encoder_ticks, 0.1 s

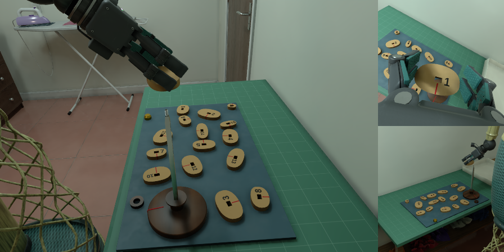R joints 143 5 2 139 -11 39 -5, 645 -189 344, 69 17 -70, 22 -98 -1, 91. Torso joints 818. Camera 653 -638 498, 5 84 -54, 99 -9 -5
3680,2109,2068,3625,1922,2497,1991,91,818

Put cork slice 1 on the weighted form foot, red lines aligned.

3676,2085,2039,3625,2020,2508,2024,86,818
